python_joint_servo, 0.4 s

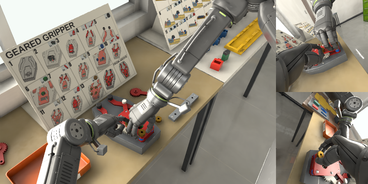R joints 126 27 -143 121 77 -12 37, 436 -43 80, -1 0 -100, 46 89 -1, 25, tips 13 20 105, 20 58 105, 5 59 105, -8 34 54, -18 34 46. L joints 69 34 -77 89 112 -54 -35, 495 3 65, -21 -26 -94, -20 95 -22, 0, tips 27 -65 79, 24 -93 101, 4 -33 53, -8 -32 49, -19 -32 46. Torso joints 604. Base. Camera 200 315 701, 40 -57 -72, -81 -59 1
right.servo_j([2.201, 0.474, -2.492, 2.119, 1.339, -0.213, 0.645])
right.gripper.move(0.025)
right.move_thumb(0.013, 0.020, 0.105)
right.move_index(0.020, 0.058, 0.105)
right.move_middle(0.005, 0.059, 0.105)
right.move_ring(-0.008, 0.034, 0.054)
right.move_little(-0.018, 0.034, 0.046)
left.servo_j([1.207, 0.595, -1.348, 1.554, 1.956, -0.934, -0.612])
left.gripper.move(0.000)
left.move_thumb(0.027, -0.065, 0.079)
left.move_index(0.024, -0.093, 0.101)
left.move_middle(0.004, -0.033, 0.053)
left.move_ring(-0.008, -0.032, 0.049)
left.move_little(-0.019, -0.032, 0.046)
torso.move(0.604)
base.move(0.000, 0.000, 0.000)

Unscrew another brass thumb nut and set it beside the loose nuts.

right.servo_j([1.945, 0.561, -2.139, 2.255, 0.863, -0.974, 1.581])
right.move_thumb(0.013, 0.021, 0.105)
right.move_index(0.020, 0.059, 0.105)
right.move_ring(-0.008, 0.034, 0.056)
right.move_little(-0.018, 0.033, 0.049)
left.servo_j([1.210, 0.593, -1.356, 1.554, 1.946, -0.935, -0.602])
left.move_index(0.021, -0.086, 0.103)
left.move_ring(-0.008, -0.032, 0.050)
left.move_little(-0.018, -0.032, 0.046)
